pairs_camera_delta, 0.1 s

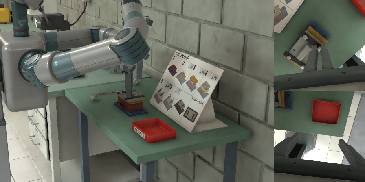R -21 -79 1761, 0 95 31, 42 28 -86, 128. L -37 15 2069, 0 95 31, -26 30 -92, 12. Camera 756, 0 -95 -31

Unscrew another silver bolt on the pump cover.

R: position x=+0 y=+0 z=+0 rotation rx=+0.0 ry=+0.0 rz=-0.1 | L: position x=+0 y=+0 z=+0 rotation rx=-0.1 ry=-34.5 rz=-11.3 grip=-12
